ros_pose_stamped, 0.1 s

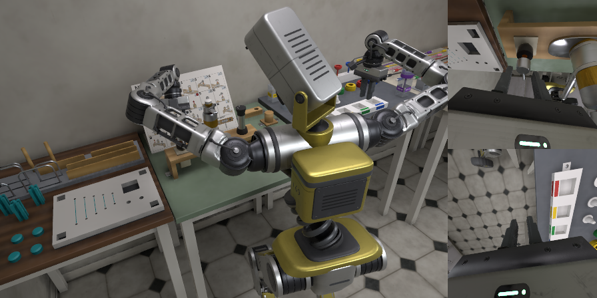R 361 -380 981, 0 0 -100, 96 29 0, 20. L 384 357 957, -49 3 -87, -6 -100 0, 40. Base. Camera -628 356 1535, 82 -13 -56, -21 -97 -8
right_pose: {position: {x: 0.3608, y: -0.3802, z: 0.9812}, orientation: {x: 0.596, y: 0.803, z: 0.001, w: 0.001}}
right_gripper: {position: 0.0201}
left_pose: {position: {x: 0.3835, y: 0.3571, z: 0.9565}, orientation: {x: -0.966, y: 0.031, z: 0.256, w: 0.008}}
left_gripper: {position: 0.0403}
base: {forward: 0.0000, left: 0.0000, turn_left: 0.000}

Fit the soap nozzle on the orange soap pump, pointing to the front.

right_pose: {position: {x: 0.3606, y: -0.3803, z: 0.9811}, orientation: {x: 0.596, y: 0.803, z: 0.001, w: 0.001}}
left_pose: {position: {x: 0.3780, y: 0.3415, z: 0.9907}, orientation: {x: -0.976, y: 0.031, z: 0.213, w: 0.007}}
left_gripper: {position: 0.0453}
base: {forward: 0.0001, left: 0.0000, turn_left: 0.000}
